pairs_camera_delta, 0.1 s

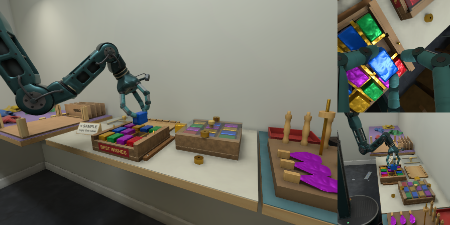R -102 -9 611, 49 87 -7, -5 -6 -100, 46, tips 0 -35 152, 19 11 149, -32 19 153. Base. Camera 261, -4 -98 -21

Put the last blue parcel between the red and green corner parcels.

position x=+22 y=+22 z=-20 rotation rx=+0.0 ry=-0.3 rz=-0.3 grip=-15 thumb thumb_x=+0 thumb_y=+11 thumb_z=-3 index index_x=-1 index_y=-1 index_z=+0 middle middle_x=+14 middle_y=-7 middle_z=-4
